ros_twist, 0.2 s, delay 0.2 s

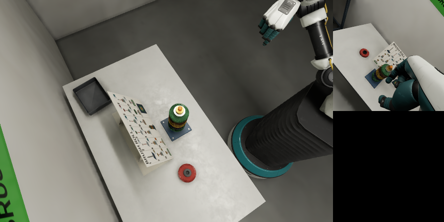R 233 -490 587, 0 0 -100, 100 0 0, 16, tips 15 25 124, 15 68 125, 6 44 74, -10 40 66, -21 39 60. Base. Camera 864 -458 1145, -29 -22 -93, -64 76 2

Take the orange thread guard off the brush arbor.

twist: {linear: {x: 0.060, y: -0.062, z: -0.035}, angular: {x: -0.01, y: -0.04, z: 0.05}}
gripper: {position: 0.016}
thumb: {thumb_x: 0.000, thumb_y: 0.000, thumb_z: 0.000}
index: {index_x: 0.000, index_y: 0.000, index_z: 0.000}
middle: {middle_x: 0.000, middle_y: 0.000, middle_z: 0.000}
ring: {ring_x: 0.000, ring_y: 0.000, ring_z: 0.000}
little: {little_x: 0.000, little_y: 0.000, little_z: 0.000}
cmd_vel: {linear: {x: 0.000, y: 0.000}, angular: {z: 0.00}}
